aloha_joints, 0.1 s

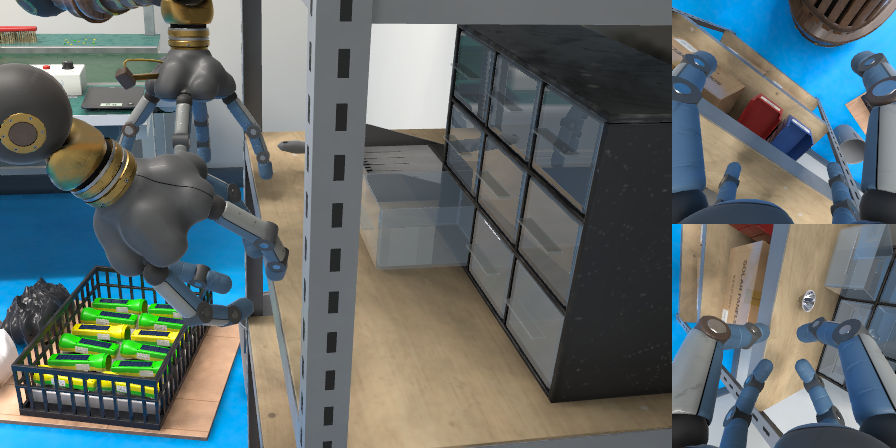R joints -50 -35 49 128 33 -57 38, 547 -301 82, 66 25 -71, 71 -51 48, 53, tips 0 -38 179, 35 0 179, 0 35 179, -35 0 179. L joints 63 38 -104 118 43 -96 47, 493 94 47, -1 -16 -99, -99 15 -2, 195, tips 0 110 179, 110 0 179, 0 -110 179, -110 0 179. Torso joints 591. Camera 509 -995 479, 17 88 -44, 98 -17 4
[1.098, 0.659, -1.815, 2.056, 0.754, -1.683, 0.821, 1.00, 0.000, 0.110, 0.179, 0.110, 0.000, 0.179, 0.000, -0.110, 0.179, -0.110, 0.000, 0.179, -0.876, -0.616, 0.854, 2.226, 0.575, -0.998, 0.657, 0.27, 0.000, -0.038, 0.179, 0.035, 0.000, 0.179, 0.000, 0.035, 0.179, -0.035, 0.000, 0.179, 0.591]

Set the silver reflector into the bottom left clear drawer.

[1.099, 0.659, -1.817, 2.054, 0.753, -1.681, 0.820, 1.00, 0.000, 0.110, 0.179, 0.110, 0.000, 0.179, 0.000, -0.110, 0.179, -0.110, 0.000, 0.179, -0.861, -0.627, 0.820, 2.212, 0.568, -0.886, 0.645, 0.26, 0.000, -0.037, 0.179, 0.034, 0.000, 0.179, 0.000, 0.034, 0.179, -0.034, 0.000, 0.179, 0.592]
